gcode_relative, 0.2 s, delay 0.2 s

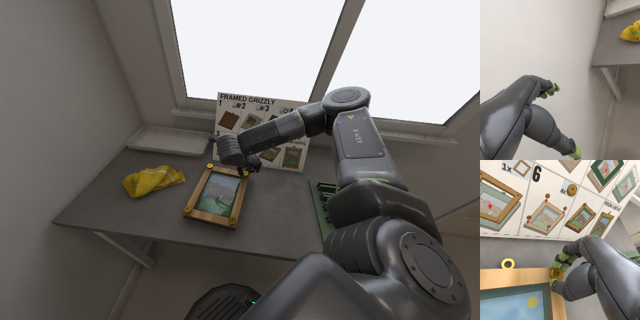R 423 -340 49, 0 1 -100, 17 -99 -1, 16, tips 15 31 124, 24 62 126, 6 63 125, -10 40 61, -21 40 55. L 297 407 350, 0 0 -100, -100 0 0, 96, tips 15 12 123, 21 -106 124, 4 -106 125, -13 -107 122, -28 -104 102. Base. Head -36 41. Camera 106 -50 546, 55 -45 -70, -59 -81 6

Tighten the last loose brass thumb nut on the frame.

T1 G91 G1 X0.6 Y0.3 Z-0.1 A0.1 B0.3 C-23.2 S1.3
T1 M100 (ring) 0.1 0.5 -1.5
T1 M100 (little) -0.4 -0.1 -1.0
T2 G91 G1 X0.7 Y0.2 Z-0.2
